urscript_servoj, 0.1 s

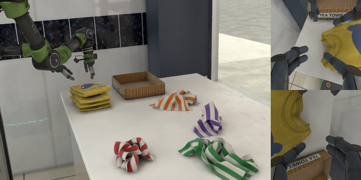R joints -48 22 85 -14 -111 -49, 445 204 142, 6 47 -88, -10 88 47, 46, tips 0 -32 145, 12 31 147, -12 31 147. L joints -5 -47 135 28 -48 72, 331 212 135, 66 29 -69, 17 -96 -24, 35, tips 0 26 145, 12 -26 147, -12 -26 147. Torso joints 721. Base. Camera 133 -1733 644, 27 91 -30, 95 -30 -5
servoj([-0.8357, 0.3764, 1.4883, -0.2358, -1.9306, -0.8583]) # right
rq_move(161) # right
set_thumb([0.000, -0.032, 0.145]) # right
set_index([0.012, 0.031, 0.147]) # right
set_middle([-0.012, 0.031, 0.147]) # right
servoj([-0.0807, -0.8222, 2.3486, 0.4811, -0.8320, 1.2487]) # left
rq_move(185) # left
set_thumb([0.000, 0.026, 0.145]) # left
set_index([0.012, -0.026, 0.147]) # left
set_middle([-0.012, -0.026, 0.147]) # left
set_torso([0.721])
set_base([0.000, 0.000, 0.0000])

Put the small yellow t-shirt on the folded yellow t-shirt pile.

servoj([-0.7301, 0.2442, 1.6901, -0.1194, -1.8784, -0.9219]) # right
rq_move(153) # right
set_thumb([0.000, -0.034, 0.145]) # right
set_index([0.012, 0.033, 0.147]) # right
set_middle([-0.012, 0.033, 0.147]) # right
rq_move(183) # left
set_base([0.000, 0.000, 0.0003])
